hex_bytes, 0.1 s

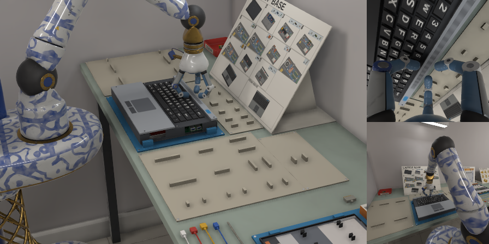R 9 803 1713, 0 100 -1, 95 1 32, 32, tips 0 -26 131, 19 12 132, -20 13 132. Base. Camera 832, -1 46 89, 100 3 0

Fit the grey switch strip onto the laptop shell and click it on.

8018027F6800800800C1D800800800800800800800800800800800800
